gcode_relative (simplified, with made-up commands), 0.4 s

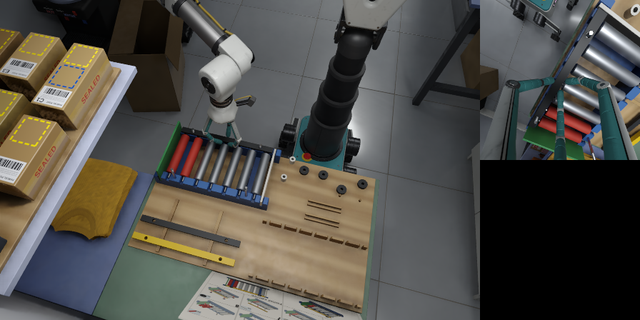R 368 -328 851, -3 0 -100, 100 -1 -3, 26, tips 0 -20 199, 15 11 199, -16 10 199. Base. Camera 921 -117 1765, -47 -14 -87, -26 96 -2

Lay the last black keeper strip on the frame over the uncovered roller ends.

G91 G1 X11.5 Y-0.6 Z15.7 A-0.2 B0.0 C6.9 S36.5
M100 (thumb) 0.0 -2.9 0.0
M100 (index) 4.6 1.4 0.0
M100 (middle) -5.0 2.5 0.0
